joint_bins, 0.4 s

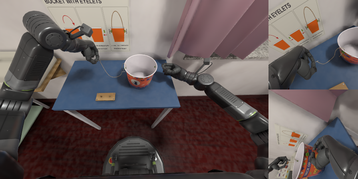R joints 37 57 -39 101 136 -24 31, 546 -171 112, 5 100 8, 95 -2 -32, 0, tips 18 36 107, 19 58 107, 6 43 74, -10 40 66, -21 39 60. L joints 71 41 -37 113 56 -96 51, 538 173 171, -2 -21 -98, -100 3 1, 0, tips 17 -39 106, 19 -52 108, 7 -44 68, -10 -42 60, -21 -40 54. Torso joints 173. Base. Head -2 47. Camera 159 -2 490, 54 -2 -84, -3 -100 0

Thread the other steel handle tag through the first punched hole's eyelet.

128 128 128 128 128 128 128 1 128 128 128 128 128 128 128 128 128 128 128 128 128 128 128 147 77 98 118 86 106 174 0 128 128 128 128 128 128 128 128 128 128 128 128 128 128 128 128 128 128 128 128 128
